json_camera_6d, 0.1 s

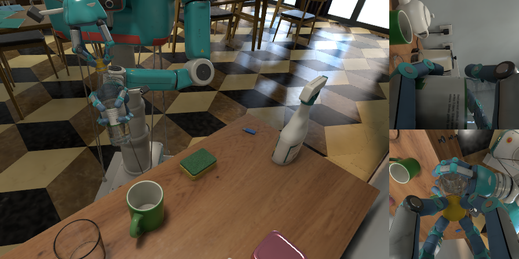R -215 -159 542, 11 83 55, 42 -54 73, 24, tips 0 -19 122, 19 0 122, 0 19 122, -19 0 122. L -200 -38 573, 23 55 -80, 66 -69 -29, 36, tips 0 27 119, 26 0 119, 0 -22 119, -22 0 119. Camera 544, 6 -77 -64
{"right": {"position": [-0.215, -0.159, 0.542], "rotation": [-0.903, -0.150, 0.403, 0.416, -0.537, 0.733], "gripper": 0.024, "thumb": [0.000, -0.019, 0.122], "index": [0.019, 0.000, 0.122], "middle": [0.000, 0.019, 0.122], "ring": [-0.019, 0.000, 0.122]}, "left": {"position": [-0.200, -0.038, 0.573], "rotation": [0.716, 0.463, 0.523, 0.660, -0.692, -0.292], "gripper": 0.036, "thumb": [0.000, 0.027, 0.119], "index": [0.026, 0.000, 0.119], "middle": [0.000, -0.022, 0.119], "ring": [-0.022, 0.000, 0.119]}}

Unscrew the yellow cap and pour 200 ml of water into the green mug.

{"right": {"position": [-0.216, -0.161, 0.541], "rotation": [-0.992, 0.123, 0.012, -0.057, -0.542, 0.838], "gripper": 0.010, "thumb": [0.000, 0.010, 0.103], "index": [-0.021, 0.002, 0.088], "middle": [0.000, -0.019, 0.090], "ring": [0.019, 0.002, 0.091]}, "left": {"position": [-0.199, -0.038, 0.574], "rotation": [0.716, 0.469, 0.518, 0.661, -0.694, -0.285], "gripper": 0.021, "thumb": [0.000, 0.019, 0.117], "index": [0.020, 0.003, 0.118], "middle": [-0.004, -0.011, 0.116], "ring": [-0.013, 0.003, 0.116]}}
